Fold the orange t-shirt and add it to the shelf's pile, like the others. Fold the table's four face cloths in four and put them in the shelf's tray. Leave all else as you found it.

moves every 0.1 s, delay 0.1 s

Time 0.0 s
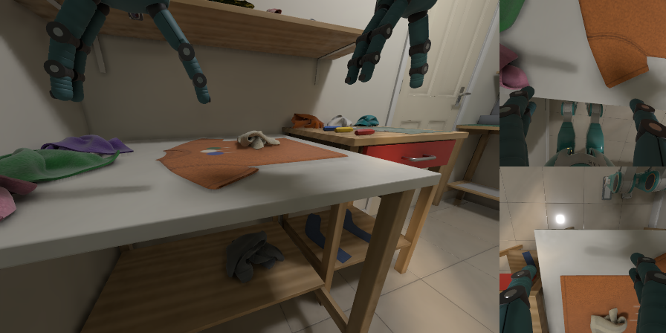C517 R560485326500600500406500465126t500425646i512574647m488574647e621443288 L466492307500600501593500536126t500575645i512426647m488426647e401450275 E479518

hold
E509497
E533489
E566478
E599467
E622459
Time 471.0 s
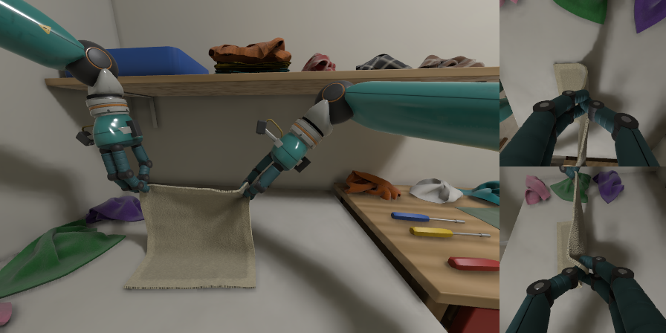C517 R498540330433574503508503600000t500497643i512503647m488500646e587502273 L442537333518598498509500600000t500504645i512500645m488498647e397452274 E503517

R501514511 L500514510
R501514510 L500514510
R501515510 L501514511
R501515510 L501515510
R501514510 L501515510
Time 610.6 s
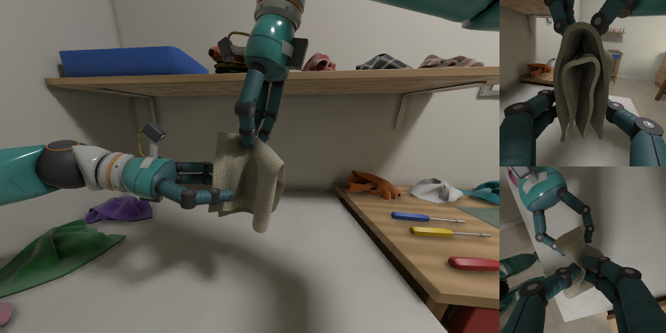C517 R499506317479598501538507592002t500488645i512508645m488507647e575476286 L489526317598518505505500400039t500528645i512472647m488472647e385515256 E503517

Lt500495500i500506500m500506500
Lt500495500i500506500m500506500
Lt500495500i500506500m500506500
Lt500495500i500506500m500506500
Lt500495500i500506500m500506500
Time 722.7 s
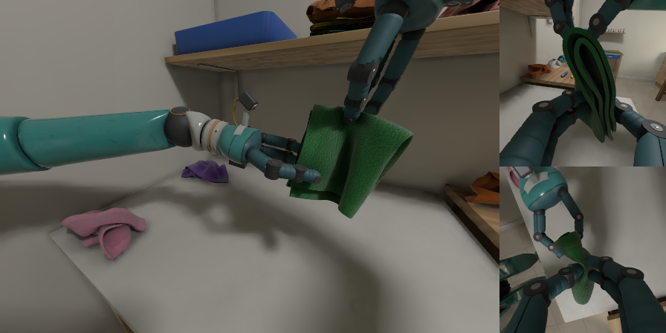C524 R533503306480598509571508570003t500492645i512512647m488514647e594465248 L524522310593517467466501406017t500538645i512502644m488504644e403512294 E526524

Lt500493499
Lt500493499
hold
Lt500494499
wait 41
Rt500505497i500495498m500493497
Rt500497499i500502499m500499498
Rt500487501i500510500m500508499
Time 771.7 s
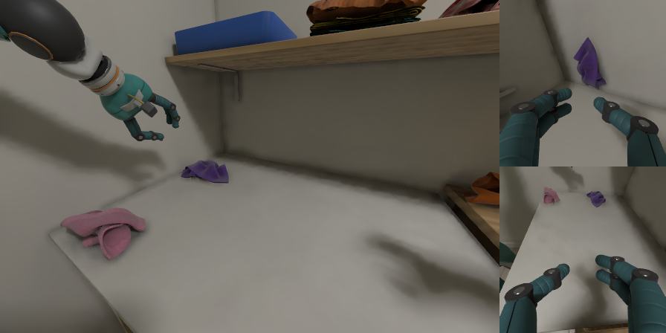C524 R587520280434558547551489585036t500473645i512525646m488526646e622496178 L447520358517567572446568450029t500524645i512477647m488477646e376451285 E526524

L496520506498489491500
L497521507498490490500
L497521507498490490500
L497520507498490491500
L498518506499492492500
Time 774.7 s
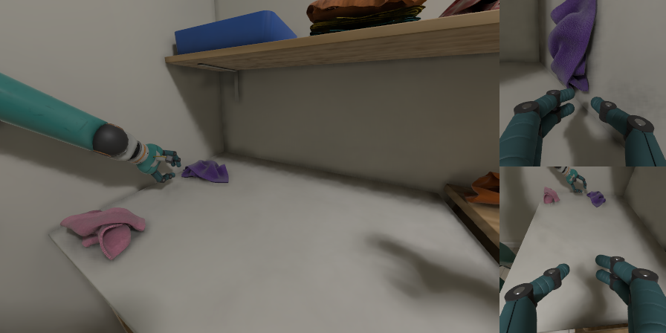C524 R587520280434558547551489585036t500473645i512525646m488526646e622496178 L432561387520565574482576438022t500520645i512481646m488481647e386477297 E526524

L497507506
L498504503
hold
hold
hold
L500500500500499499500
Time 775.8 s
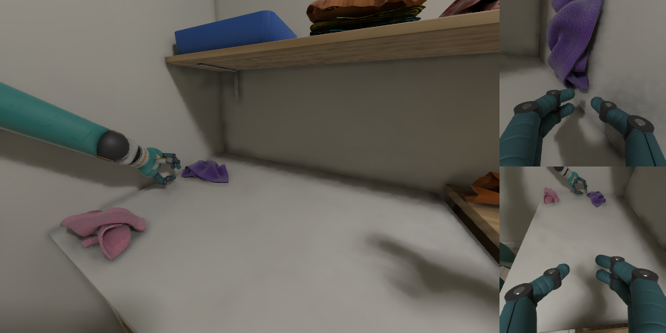C524 R587520280434558547551489585036t500473645i512525646m488526646e622496178 L431563389522564574494577436022t500520645i512481646m488481647e386480296 E526524

L501501500499492490500
L500501500499492490500
L500501500499492490500
L500500500498492490500
L500501500498492490500
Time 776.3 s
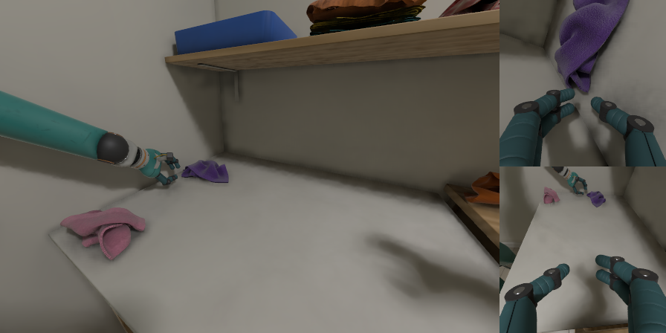C524 R587520280434558547551489585036t500473645i512525646m488526646e622496178 L431563389522562575518573435022t500520645i512481646m488481647e384484294 E526524

L501501500499492489500
L501501500499492489500
L500501500498492490500e500504498
L500501500498492490500
L501500501499492490500
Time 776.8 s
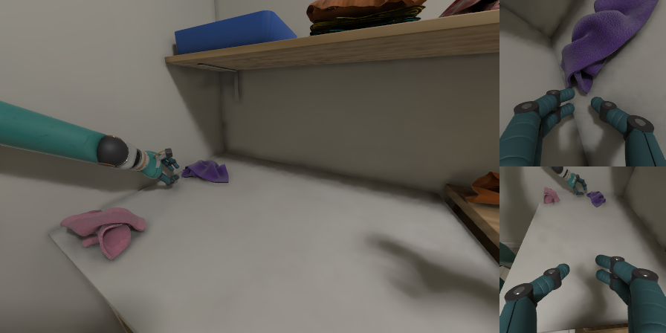C524 R587519280434558547551488585036t500473645i512525646m488526646e622496178 L431564389523560577542565437022t500520645i512481646m488481647e384488292 E526524

L500503499498491490500
L501501500498491490500
L501501500499492490500
L500501501499492490500
L500502501498492489500
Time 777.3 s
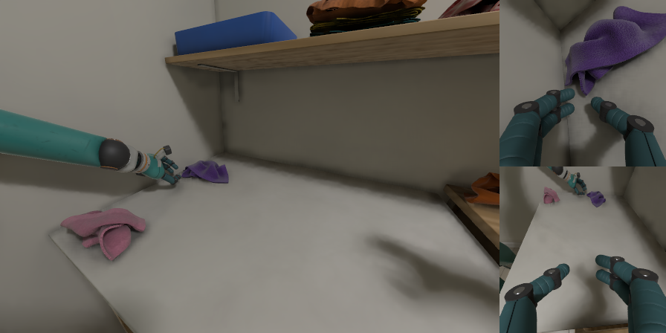C524 R587520280434558547551489585036t500473645i512525646m488526646e622496178 L431565389522558579564553444022t500520645i512481646m488481647e383493289 E526524

L500501501499493489500
L500502500499493489500
L501502500499493489500
L501501501499493489500
L501502501499493489500
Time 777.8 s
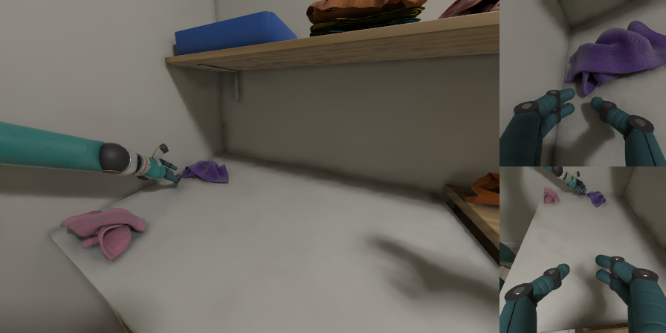C524 R587520280434558547551489585036t500473645i512525646m488526646e622496178 L432565390523555580580536452022t500520645i512481646m488481647e383499287 E526524

L501502502499493489500
L501503502499493489500
L500503502499493489500
L501503501499493489500
L501502501499493490500
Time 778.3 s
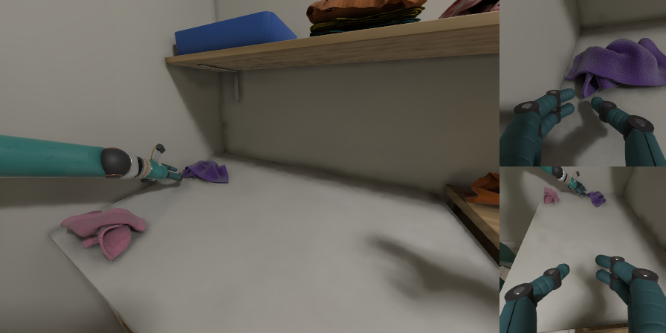C524 R587520280434558547551489585036t500473645i512525646m488526646e622496178 L432567391523552582592516464022t500520645i512481646m488481647e384506284 E526524

L501503501499493490500
L501502502499494491500e505516493
L501502501499496494500
R500500500 L500501500500498496500
L500499501500499498500
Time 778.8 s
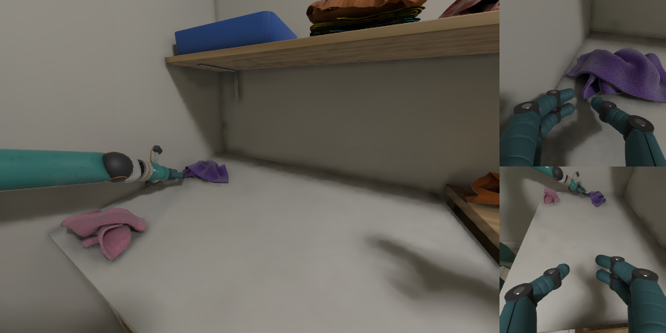C524 R587520280434558547551489585036t500473645i512525646m488526646e622496178 L432568391523550583596501473022t500520645i512481646m488481647e386512281 E526524

hold
hold
hold
L501501501
L501501502
L502502504
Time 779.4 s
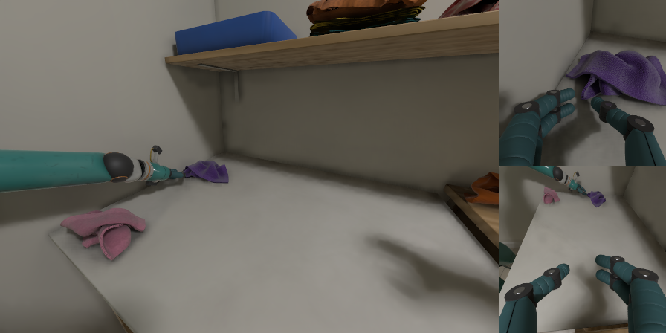C524 R587520280434558547551489585036t500473645i512525646m488526646e622496178 L433568392523550583596500473022t500520645i512481647m488481647e386512281 E526524

L502502505
L502501505
L501501505
L502502505
L502502505
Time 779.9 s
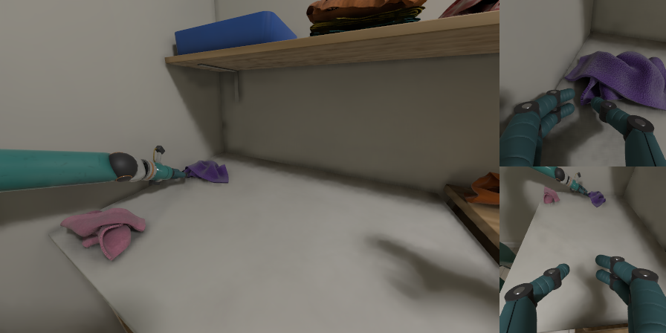C524 R587520280434558547551489585036t500473645i512525646m488526646e622496178 L434569395523550583596500473022t500520645i512481646m488481647e389513283 E526524

L502502505
L502502505500500500500
L500501499
hold
hold
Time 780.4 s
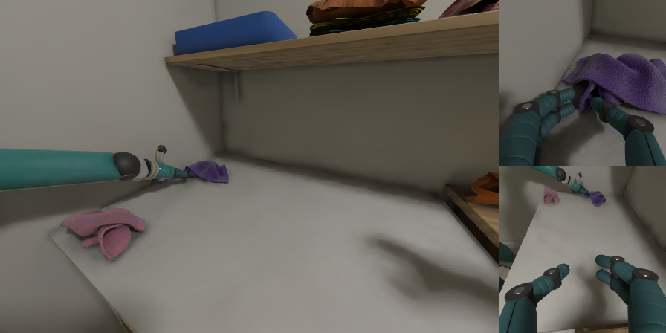C524 R587520280434558547551489585036t500473645i512525646m488526646e622496178 L434569396523550584596500473021t500520645i512481646m488481646e390513284 E526524

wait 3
Lt500495500i500505500m500504500
L499502500
L499502500500500500500t500495500i500505500m500505500
Lt500495500i500505500m500505500
L501502499t500495500i500505500m500505500
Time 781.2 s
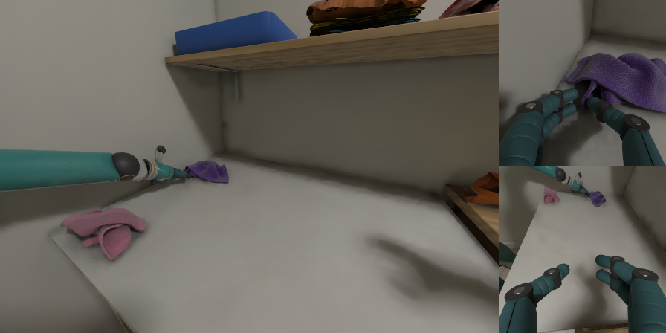C524 R587520280434558547551489585036t500473645i512525646m488526646e622496178 L433569396523550584596501473012t500514646i512486647m488484647e390513284 E526524

Lt500495500i500505500m500505500
Lt500495500i500505500m500506500
Lt500495500i500505500m500506500
Lt500495500i500505500m500507499
Lt500495500i500505500m500507499
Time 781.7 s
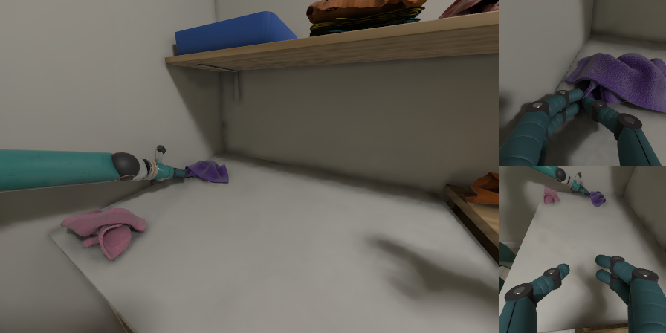C524 R587520280434558547551489585036t500473645i512525646m488526646e622496178 L434569396523550584596501473000t500507646i512493647m488489648e390513284 E526524

Lt500495500i500505500m500507499
Lt500495500i500506500m500507500
Lm500507499
Li500504499m500508499
Lt500494497i500505497m500506497
Lt500490495i500508496m500509496
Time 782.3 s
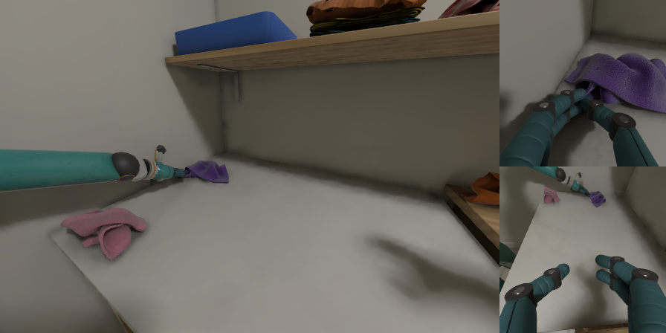C524 R587520280434558547551489585036t500473645i512525646m488526646e622496178 L434569396523550584596501473000t500503646i512497647m488493647e390513284 E526524

Lt500487493i500510495m500511494
Lt500487494m500512495
Li500510495
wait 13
L501502499t500490495i500510496m500510496
L501501499t500497497i500503497m500504497
Lt500510499i500491499m500494499
Lt500517500i500484499m500487499
Lt500518500m500486500
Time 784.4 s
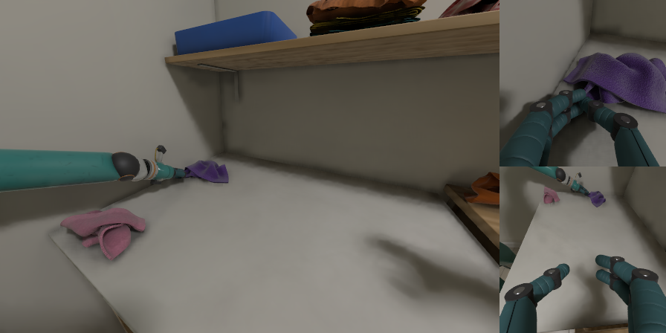C524 R587520280434558547551489585036t500473645i512525646m488526646e622496178 L434569396523550584596500473001t500509645i512492646m488491646e390513284 E526524

Lm500486500
Lt500505500m500490500
Lt500501500m500493500
Lt500499500
Lm500498501
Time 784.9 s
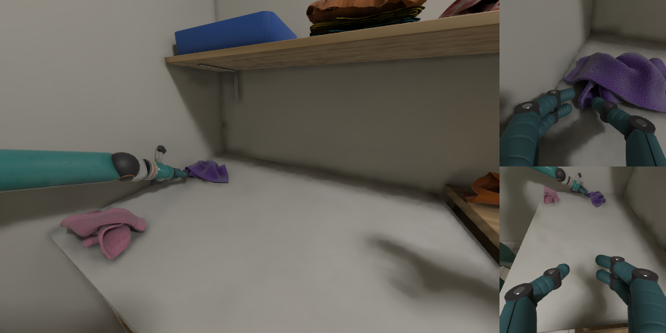C524 R587520280434558547551488585036t500473645i512525646m488526646e622496178 L434569396523550584596500473024t500521645i512481646m488477646e390513284 E526524

L500500501m500500501
L501500502m500501501
L501500503m500502500
L502500504m500503500
L503500505m500503500
L503500505m500503500
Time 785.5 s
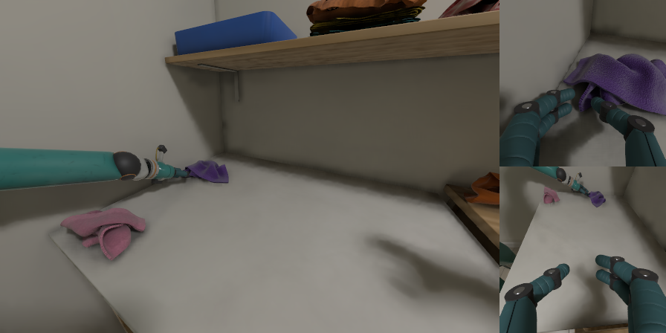C524 R587520280434558547551489585036t500473645i512525646m488526646e622496178 L434569397523550584596500473023t500520645i512481646m488478647e391513285 E526524

L502500505
L502500506
L502500506
L502500505
L502499505
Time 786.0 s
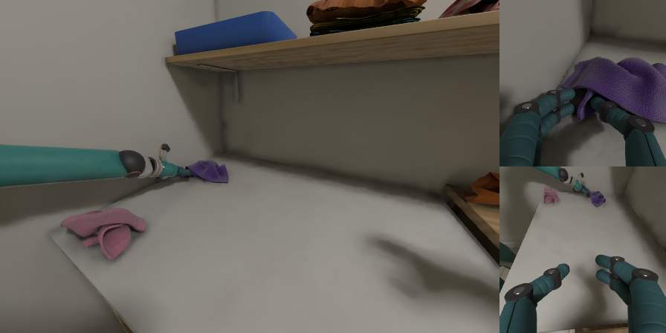C524 R587520280434558547551489585036t500473645i512525646m488526646e622496178 L436569400523550584596500473022t500520645i512481646m488481647e394512288 E526524

L502500504
L502500504
hold
hold
hold
